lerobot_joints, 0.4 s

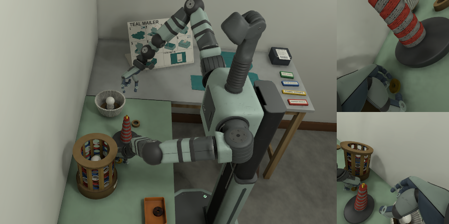R joints 165 55 -24 122 -7 -11 -47, 421 -313 257, -5 45 -89, 99 14 1, 27, tips 13 12 105, 13 66 106, 5 37 62, -8 33 55. L joints 77 -4 50 75 24 31 -48, 470 -85 3, -1 2 -100, -85 53 1, 27, tips 13 -12 90, 13 -66 91, 5 -37 63, -8 -34 56. Torso joints 825. Base. Camera 495 928 1368, -16 -69 -70, -99 11 11
{"right_j1.pos": 165.3, "right_j2.pos": 55.3, "right_j3.pos": -24.4, "right_j4.pos": 121.6, "right_j5.pos": -6.9, "right_j6.pos": -10.8, "right_j7.pos": -46.9, "right_grip.pos": 33, "right_thumb_x.pos": 12.6, "right_thumb_y.pos": 12.2, "right_thumb_z.pos": 104.8, "right_index_x.pos": 12.5, "right_index_y.pos": 66.4, "right_index_z.pos": 105.7, "right_middle_x.pos": 5.5, "right_middle_y.pos": 36.8, "right_middle_z.pos": 62.1, "right_ring_x.pos": -8.3, "right_ring_y.pos": 33.5, "right_ring_z.pos": 55.1, "left_j1.pos": 76.8, "left_j2.pos": -3.7, "left_j3.pos": 50.2, "left_j4.pos": 75.3, "left_j5.pos": 23.7, "left_j6.pos": 30.9, "left_j7.pos": -48.1, "left_grip.pos": 33, "left_thumb_x.pos": 13.1, "left_thumb_y.pos": -12.2, "left_thumb_z.pos": 90.3, "left_index_x.pos": 13.2, "left_index_y.pos": -66.3, "left_index_z.pos": 91.3, "left_middle_x.pos": 5.4, "left_middle_y.pos": -36.5, "left_middle_z.pos": 62.6, "left_ring_x.pos": -8.2, "left_ring_y.pos": -33.9, "left_ring_z.pos": 55.8, "t1.pos": 825.5, "forward.pos": 0.0, "left.pos": 0.0, "turn_left.pos": 0.0}

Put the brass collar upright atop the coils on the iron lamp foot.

{"right_j1.pos": 165.3, "right_j2.pos": 55.3, "right_j3.pos": -24.4, "right_j4.pos": 121.6, "right_j5.pos": -6.9, "right_j6.pos": -10.8, "right_j7.pos": -46.9, "right_grip.pos": 33, "right_thumb_x.pos": 12.9, "right_thumb_y.pos": 12.1, "right_thumb_z.pos": 104.8, "right_index_x.pos": 12.5, "right_index_y.pos": 65.7, "right_index_z.pos": 105.7, "right_middle_x.pos": 4.7, "right_middle_y.pos": 36.8, "right_middle_z.pos": 62.3, "right_ring_x.pos": -8.3, "right_ring_y.pos": 33.6, "right_ring_z.pos": 54.5, "left_j1.pos": 76.5, "left_j2.pos": -3.9, "left_j3.pos": 50.0, "left_j4.pos": 74.9, "left_j5.pos": 23.4, "left_j6.pos": 30.9, "left_j7.pos": -48.2, "left_grip.pos": 33, "left_thumb_x.pos": 13.0, "left_thumb_y.pos": -12.2, "left_thumb_z.pos": 90.2, "left_index_x.pos": 13.0, "left_index_y.pos": -66.1, "left_index_z.pos": 91.4, "left_middle_x.pos": 5.9, "left_middle_y.pos": -36.5, "left_middle_z.pos": 62.2, "left_ring_x.pos": -8.2, "left_ring_y.pos": -33.9, "left_ring_z.pos": 55.6, "t1.pos": 825.5, "forward.pos": 0.1, "left.pos": 0.0, "turn_left.pos": 0.0}
